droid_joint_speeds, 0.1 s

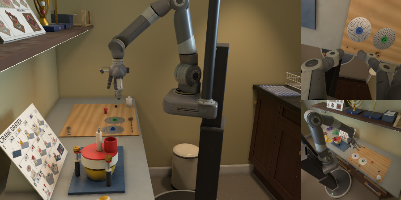R joints -49 6 -38 128 -11 55 50, 441 81 246, 1 -1 -100, 55 -83 1, 32, tips 0 -29 176, 30 124 157, 0 26 178, -30 125 157. Torso joints 791. Base. Camera -135 1535 672, 24 -93 -28, -96 -26 3

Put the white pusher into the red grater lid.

[0.57, 0.23, -0.22, -0.04, 0.32, -0.12, -0.94, 0.79, 0.000, 0.000, 0.000, 0.000, 0.000, 0.000, 0.000, 0.000, 0.000, 0.000, 0.000, 0.000, 0.000, 0.000, 0.000, 0.00]
